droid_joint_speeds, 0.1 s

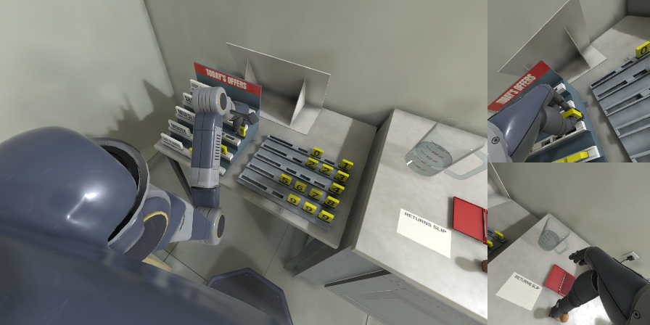R joints 60 69 -48 98 56 -97 17, 516 -339 1119, 0 0 -100, 100 0 0, 96, tips 15 -12 123, 21 106 124, 4 106 125, -13 107 122, -28 104 102. L joints 4 23 19 104 5 -88 -17, 511 313 943, 4 0 -100, -100 -9 -4, 0, tips 15 -37 124, 16 -57 126, 6 -45 63, -10 -42 56, -22 -41 51. Torso joints 621. Base. Head 32 56. Camera 94 37 1470, 48 30 -83, 53 -85 0

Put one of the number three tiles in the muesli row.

[0.00, 0.00, 0.00, 0.00, 0.00, 0.00, 0.00, 0.00, 0.000, 0.000, 0.000, 0.000, 0.000, 0.000, 0.000, 0.000, 0.000, 0.000, 0.000, 0.000, 0.000, 0.000, 0.000, 0.55, 0.34, 0.20, -0.30, 0.23, -0.19, -0.64, 1.00, 0.000, 0.000, 0.000, 0.000, 0.000, 0.000, 0.000, 0.000, 0.000, 0.000, 0.000, 0.000, 0.000, 0.000, 0.000, 0.000, 0.000, 0.000, 0.00, 0.00, 0.00]
